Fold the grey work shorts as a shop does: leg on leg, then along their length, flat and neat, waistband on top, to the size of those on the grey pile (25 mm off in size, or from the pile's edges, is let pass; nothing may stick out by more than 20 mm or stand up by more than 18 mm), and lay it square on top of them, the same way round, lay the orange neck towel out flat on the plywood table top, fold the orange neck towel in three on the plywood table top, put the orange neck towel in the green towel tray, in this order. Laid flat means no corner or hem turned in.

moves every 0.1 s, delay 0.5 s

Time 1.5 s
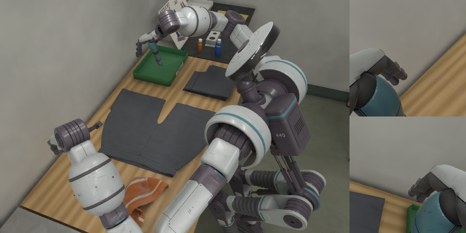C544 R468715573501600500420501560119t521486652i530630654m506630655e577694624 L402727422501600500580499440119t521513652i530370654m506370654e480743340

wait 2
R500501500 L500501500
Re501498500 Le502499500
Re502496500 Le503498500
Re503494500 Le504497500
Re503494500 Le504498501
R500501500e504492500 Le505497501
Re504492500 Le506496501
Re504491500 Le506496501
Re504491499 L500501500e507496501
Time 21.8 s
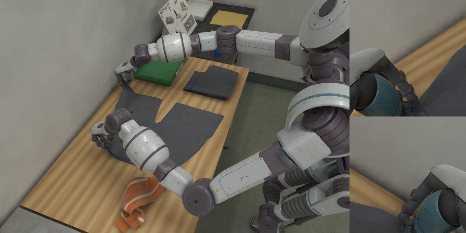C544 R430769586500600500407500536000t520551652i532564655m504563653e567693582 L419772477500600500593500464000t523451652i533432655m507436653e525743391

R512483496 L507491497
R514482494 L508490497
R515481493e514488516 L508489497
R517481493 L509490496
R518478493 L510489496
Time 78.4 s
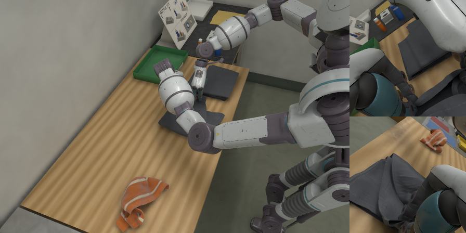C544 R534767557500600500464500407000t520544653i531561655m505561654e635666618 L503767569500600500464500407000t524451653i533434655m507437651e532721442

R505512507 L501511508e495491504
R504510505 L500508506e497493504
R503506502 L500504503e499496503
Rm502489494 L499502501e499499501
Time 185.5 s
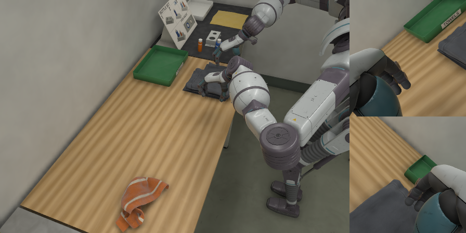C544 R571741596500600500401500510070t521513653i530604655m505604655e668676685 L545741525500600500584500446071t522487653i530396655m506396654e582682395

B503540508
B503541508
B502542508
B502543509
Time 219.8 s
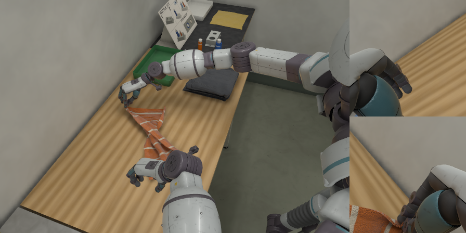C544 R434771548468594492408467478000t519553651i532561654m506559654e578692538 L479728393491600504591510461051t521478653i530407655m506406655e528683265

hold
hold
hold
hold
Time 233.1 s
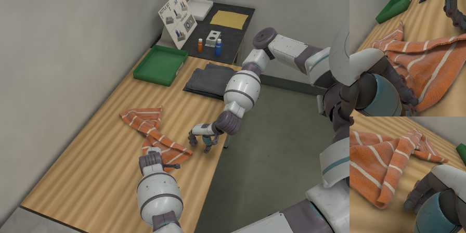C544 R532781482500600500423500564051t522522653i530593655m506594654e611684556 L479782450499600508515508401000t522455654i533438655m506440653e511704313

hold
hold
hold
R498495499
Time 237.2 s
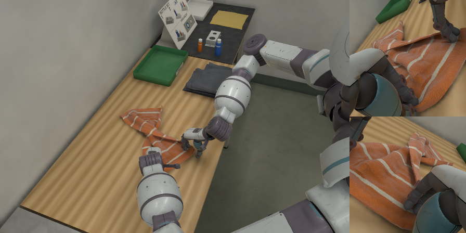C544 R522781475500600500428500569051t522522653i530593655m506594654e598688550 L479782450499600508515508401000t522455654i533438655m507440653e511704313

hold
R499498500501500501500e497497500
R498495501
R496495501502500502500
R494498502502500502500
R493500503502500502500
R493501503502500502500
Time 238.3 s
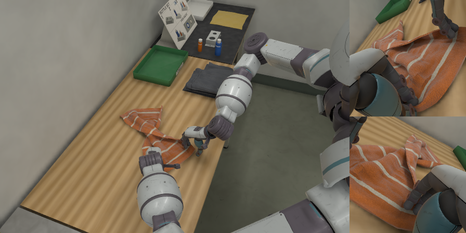C544 R521779477497600502428496569051t522522653i530593655m506594654e598688550 L479782450499600508515508401000t522455654i533438655m507440653e511704313

hold
hold
R500504501
Rt500499500
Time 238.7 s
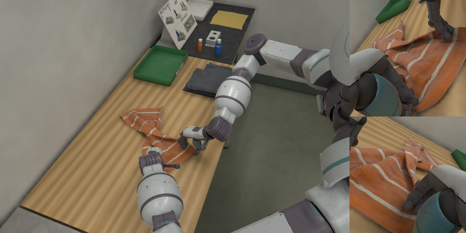C544 R520780477495600505428493569051t522522653i530593655m506594654e597689549 L479782450499600508515508401000t522455654i533438655m507440653e511704313

Rt500501500i500497499m500498500
R499504502t500504500i500493499m500495500
R497504504i500494500m500495500
R496504505m500495500
R495504506t500505500i500496500m500495500
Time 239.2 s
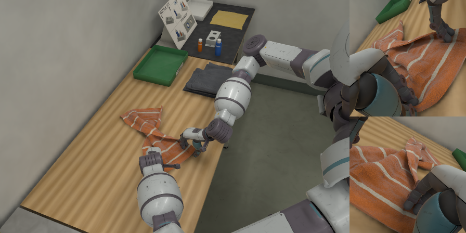C544 R520782477495600504428493569050t522523653i530593655m506594654e598689549 L479782450499600508515508401000t522455654i533438655m507440653e511704313

R496504505t500506500i500495500m500495500
R496504505i500495500m500495500
R496504505t500507500i500495500m500495500
R495504506t500507500i500495500m500495500e497499500
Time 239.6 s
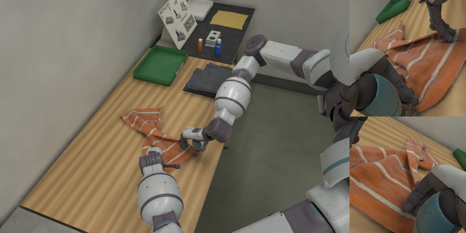C544 R519782478495600504428494569045t521522653i529587655m506588654e598689549 L479782449499600508515508402000t522455654i533438655m507440653e511704313

R496504506t500507500i500495500m500495500e497498500
R496504505t500508499i500495500m500495500
Rt500509499i500495500m500495500
R498504503t500508500i500495500m500495500
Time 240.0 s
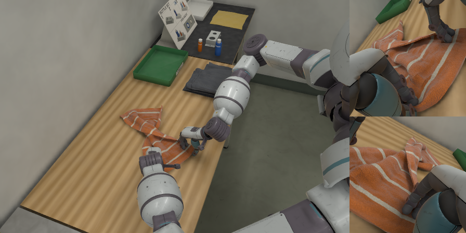C544 R518782479495600504428494569038t521524654i529582655m506583654e598689550 L479782449499600508515508402000t522455654i533438655m507440653e511704313

Ri500494500m500495500
R500504502t500507500i500494500m500495500
Rt500509499i500494500m500495500
Rt500510499i500493499m500495500
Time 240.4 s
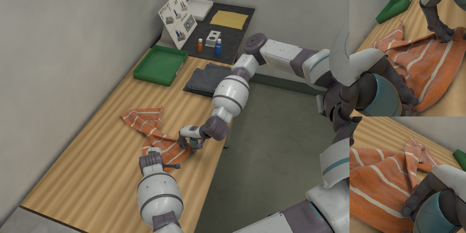C544 R516782481495600504428493569025t521530653i529575655m506575654e597688550 L479782450499600508515508402000t522455654i533438655m507440653e511705313

Rt500509499i500493499m500495500
Rt500507500i500494499m500495500
Rt500507500m500495500
R500503501t500508499m500495499 L499501500
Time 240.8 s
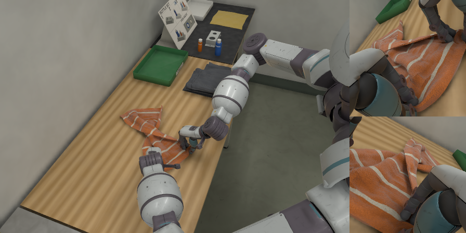C544 R516782481495600504428493569016t521533654i529569655m506570655e597688550 L479782449499600508515508402000t522455654i533438655m507440653e511705313

R500499501501500500500t501508498i500496499m500497499 L499497500500499500500
R499494502501499500500t502518495i500489496m500494497 L499492500500498500500
R498488502t502526491i499483493m501491495 L499486501500497500500t502472490
R498483502500498500500t503528490i499482492m501490495 L500482501500497500500
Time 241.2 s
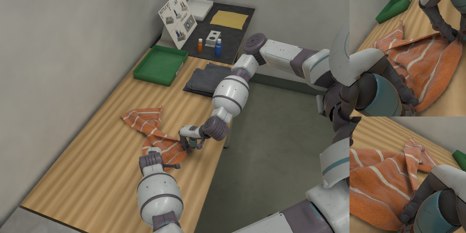C544 R516782481494600505428493569003t521540654i530563655m506565655e597688550 L479782449499600508515508402000t522455654i533438655m507440653e511705313

R498481501500497500500 L501480501500496500500m500505497e497491497
R497479502500497500500t502528490 L500479501500496500500
R496479503500498500500i494491496e503486505 L500478501500496500500
R497480503500498500500e503486505 L500480501500496500500
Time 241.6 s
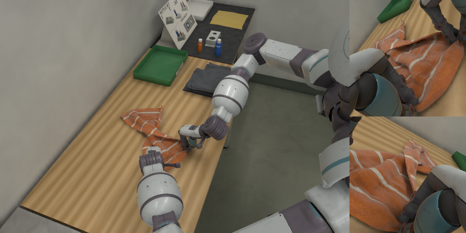C544 R515780481494600506427492568001t522542654i530563655m505563655e597687550 L479780449499600508517508402000t522455654i533438655m507440653e511704312

R497480501500498500500i495489495 L500481501500496500500
R498482501500498500500i498486494 L500482500500497500500
R498485502500498500500 L500484500500497500500
R498487502500498500500 L499487501
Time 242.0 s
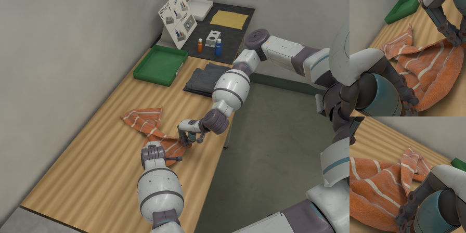C544 R514771482494600505425492566000t522548653i534557653m506562655e599682552 L478770450498600508523508403000t522455654i533438655m506440653e510700311

L500494501
R500498500
hold
hold
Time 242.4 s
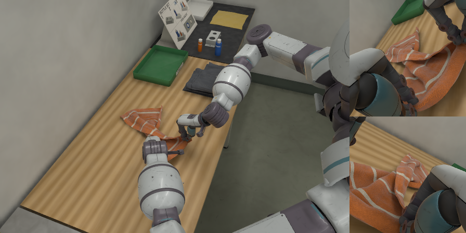C544 R513764483494600505423492564000t519547653i526559653m506562654e600679554 L479763450498600508527508404000t522455654i533438655m506440653e509699310

L500500499500499500500
R500500500
R498497501 L500497500500499500500
R497494502500499500500 L498494501500499500500
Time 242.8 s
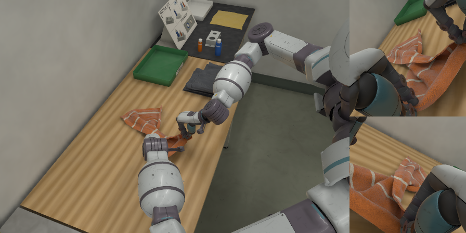C544 R513761483494600505423492563000t519547653i526558653m506562654e601677554 L478761451498600508529508405000t522455654i533438655m506440653e509698310

R496490504500498500500 L497490502500497500500
R496488505500498500500 L496489502500496500500
R494485506500497501500 L496486502501496500500
R493484507500497501500e504488503 L495483502501496500500
R492482507501497501500 L494481502501495501500
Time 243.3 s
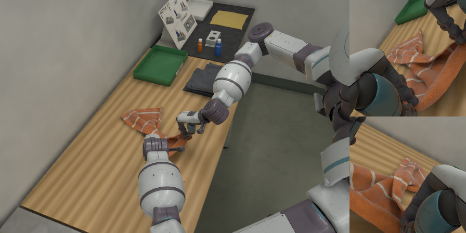C544 R513761483494600505423492563000t519547653i526558653m506562654e601677554 L478761450498600508530508405000t522455654i533438655m506440653e509698310

R491479507501497501500 L493480502501494501500e496491501
R491478508501496501500 L492478502501494500500
R489475509500496501500 L491475502501493500500
R488474509500496501500 L491474503501493501500
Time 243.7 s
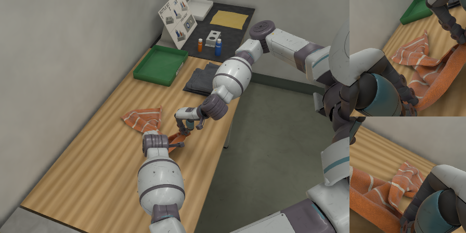C544 R511756485493600505421492560000t519547653i526558653m506562654e603674556 L477756451497600508534509406000t522455654i533438655m506440653e508697310

R486473509501496501500 L491473503501493501500
R485471510501495502500e505485503 L489471503501492501500
R484470510501495502500e505484503 L488470503501492501500
R483467511501495502500e504485502 L487469503502492501500
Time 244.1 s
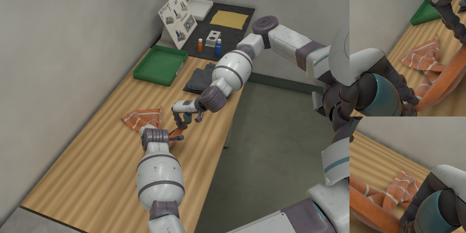C544 R506747489491599506418489556000t519547653i526558653m506562654e606668558 L473746452496599509542510410000t522455654i533438655m506439653e507693310

R482467510501495502500e503487502 L487466503502492502500
R481467511501495502500 L486467503502491502500
R479465511501495503500 L485466504502491502500
R478464511501496503500 L483464504502491502500e494484508
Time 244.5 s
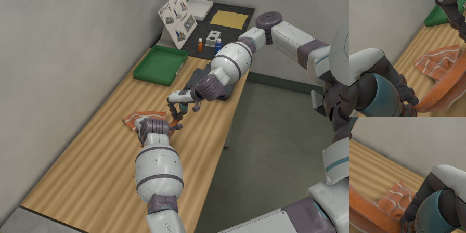C544 R501737492490599506415488551000t519547653i526558653m506562654e608664559 L470736453494599510551512415000t522455654i533438655m506439653e506691312

R477463510502496503500 L483464504502492502500e494482508
R476462509502496503500 L483462503502492503500e494483508
R475461508501496504500 L483462502503491503500e494485508
R474461507501496504500 L481461501503491503500
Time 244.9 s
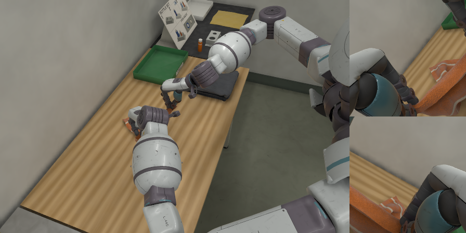C544 R494724496487599507412485545000t519547653i526558653m506562654e609659560 L464723454491599512560515421000t521455654i533438655m506439653e503687314

R473459507502496505500 L479459500503491504500
R472460506502496505500e488487496 L479460500502492504500
R472461505502496505500e488486496 L478461499503492504500
R471462504502496505500 L478463499503492504500
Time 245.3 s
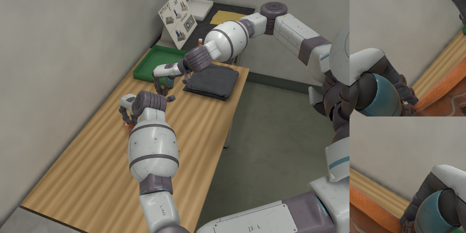C544 R483706501482598508410480538000t518547653i526558653m506562654e607653559 L456706456486598514569520431000t521454654i533438655m506439653e500679318

R470465504501496505500 L476465499503492504500
R469467504501497505500 L476468500502493505500e496483508
R469471505502497505500 L474470500502494505500e497483508
R469474504502497505500 L474473501502495505500e498487508
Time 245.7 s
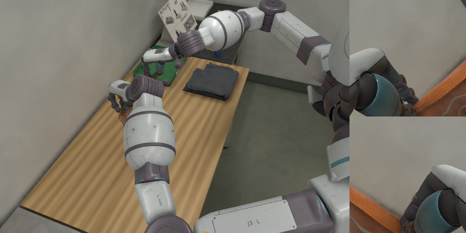C544 R473692503476597509409475533000t518547653i526558653m506562654e604650558 L449692456480597516576526440000t521454654i533438655m506439653e499674321

R469477504501497505500 L474477501503495505500e498490509
R469481504501498505500 L473481500503496504500
R468483504501498505500 L472483500502496504500
R468484504501498505500e482496491 L471483501502496504500
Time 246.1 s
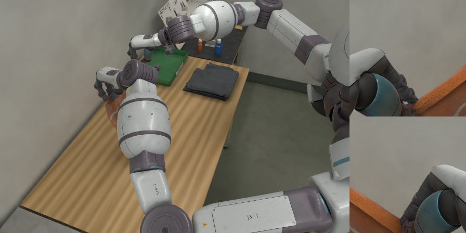C544 R458676505469595509409468527000t518547653i526558653m506562654e596645555 L437675456472594517580533450000t521454654i533438655m506439653e497665325

R468487504501498505500e481495490 L472486502502497505500
R469488504502498505500 L471487501502497505500
R469489503502499505500 L472489500502497504500
R470490502501499505500 L473489501502498504500
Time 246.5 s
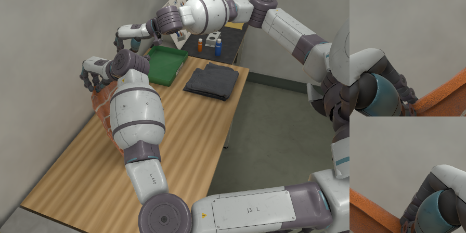C544 R447667506464593509410462523000t518547653i526558653m506562654e590643553 L428667457466592518581538456000t521454654i533438655m506439653e496663328

R471492502501499504500 L473491500502498504500e499494508
R474494503501499504500 L474493500501498504500
R475494502501499504500 L477494500501498504500
R478496503e486498490 L479495501501499503500
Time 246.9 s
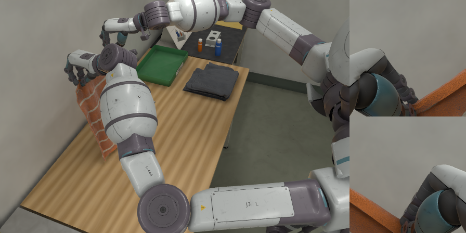C544 R434661508458590509412457520000t518547653i526558653m506562654e582641549 L416661457461590519581544461000t521454654i533438655m506439654e496660332

R480497502501500503500e487497491 L481496501501499503500
R482497502501500503500 L483496500
R485500501500499502500 L486500500501500502500
R487497501500499502500 L487497500501500502500
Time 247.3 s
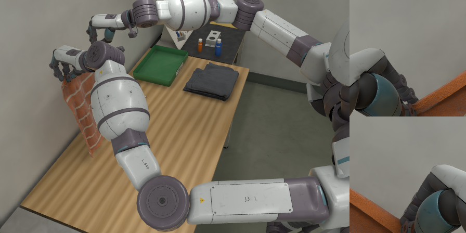C544 R421657508453588510414452518000t518547653i526558653m506562654e574641544 L404657457456588520580548464000t521454654i533438655m506439654e495657336

R490498501 L490498500501500502500
R495501500501500501500
hold
hold
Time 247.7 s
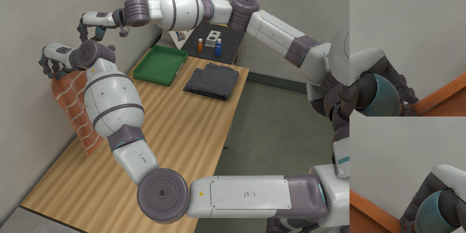C544 R412656509450586510416449517000t518547653i526558653m506562654e568641539 L396655458453586520579551466000t521454654i533438655m506439654e495657341

hold
hold
hold
hold
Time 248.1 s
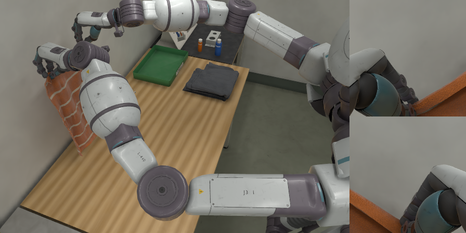C544 R408655509448585510417447516000t518547653i526558653m506562654e566641538 L392655458451585521578553466000t521454654i533438655m506439654e495657342

hold
hold
hold
hold
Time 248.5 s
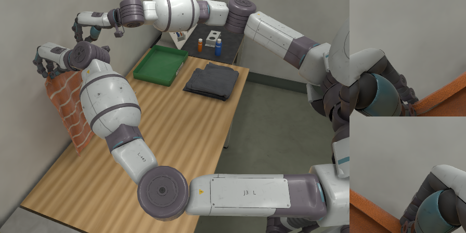C544 R408655509448585510417447516000t518547653i526558653m506562654e566641538 L392654458451585521578553467000t521454654i533438655m506439654e495657342

hold
hold
hold
hold
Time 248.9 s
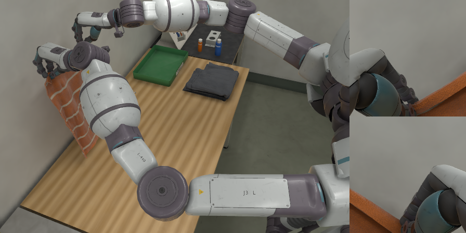C544 R408655509448585510417447516000t518547653i526558653m506562654e566641538 L392655458451585521578553467000t521454654i533438655m506439654e495657342

hold
hold
R500504500 L500504499
R500509500 L500509499
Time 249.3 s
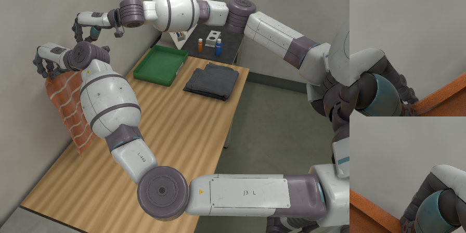C544 R408655509448585510417447516000t518547653i526558653m506562654e566641538 L392655458451585521578553467000t521454654i533438655m506439654e495657342

R500513501 L500513500
R500513501 L500514500e500504498
R501513500 L501514500
R502514499 L502514499500499499500
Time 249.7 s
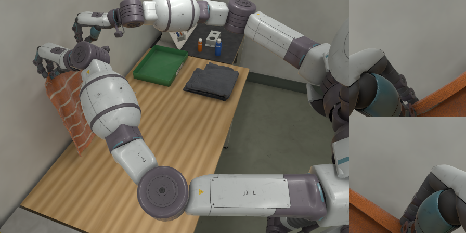C544 R408655509448585510417447516000t518547653i526558653m506562654e566641538 L392655458451585521578553467000t521454654i533438655m506439654e495657342

R503517499500500499500 L503516499
R503516499 L503516499499500499500
R504515499499500499500e504503503 L504516498
R506516498 L506515498500500499500
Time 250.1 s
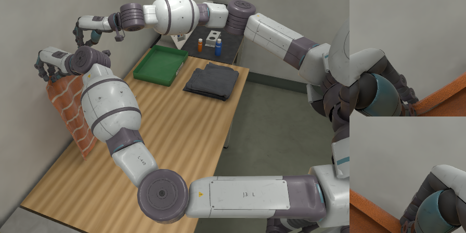C544 R408659509448585510417447516000t518547653i526558653m506562654e566644538 L392659458451585521578553466000t521454654i533438655m506439654e495659341

R510515497500500498500 L510514497500500499500
R514514496 L514514495499500498500
R519512495500501498500 L518514493e501506486
R523513493 L522513493499500498500
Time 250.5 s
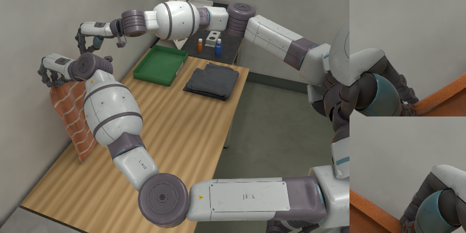C544 R410666509449585510416448516000t518547653i526558653m506562654e568647539 L393666457452585520579552467000t521454654i533438655m506439654e496663340

R525513492499500498500 L525514492499500498500
R526515493499500497500 L526515492499499497500
R524517493500500497500e514502509 L525517492499499497500
R523518493500501497500e513501508 L523518493
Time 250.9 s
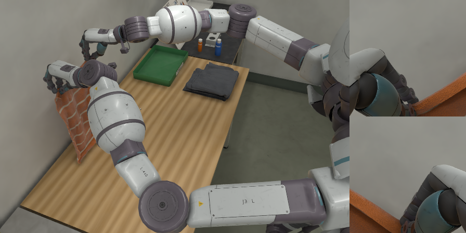C544 R413672508450586509415449516000t518547653i526558653m506562654e570649541 L397672456453586520579551466000t521454654i533438655m506439654e496666337

R522519493499500497500 L522520492499500497500
R523520493499500497500 L522521493498500497500e503508487
R523522493499500497500 L523520492498500497500e503507487
R524523493500501497500 L524523493499500497500e504509488
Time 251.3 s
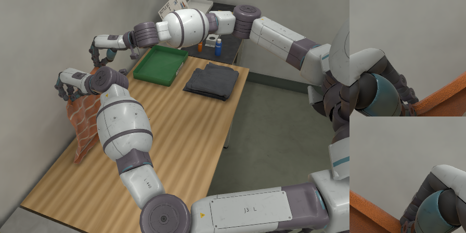C544 R424678504453588509414452518000t518547653i526558653m506562654e577652546 L408678453456588518581548467000t521454654i533438655m506439654e497671329

R523523494500501497500 L523523493499499497500
R523523493500500496500 L523523492499499497500
R524526494499500496500 L524525492498499497500
R524526493499501497500 L524526492498500496500
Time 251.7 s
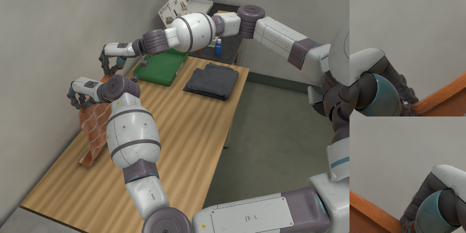C544 R434686501456589509413455518000t518547653i526558653m506562654e583654549 L417686450458589517583545466000t521454654i533438655m506439654e499676323

R524526493499501497500e512506505 L524526492498500496500
R525527493499500496500e512504505 L524526492499500497500
R525526493499500496500 L524526492499499497500
R525528493500500496500 L524528492498499497500e505511490
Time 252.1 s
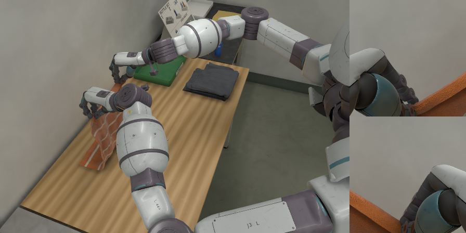C544 R442695499459591509411458519000t518547653i526558653m506562654e586656551 L426694447461591516584542466000t521454654i533438655m506439654e500679320

R524528493500501496500 L524527493498500496500e505509490
R524528494499501496500 L524527492498500496500e506511490
R525528493499500497500 L524527492499500496500e507513491
R525527493499500497500 L525527492499499497500e508513491
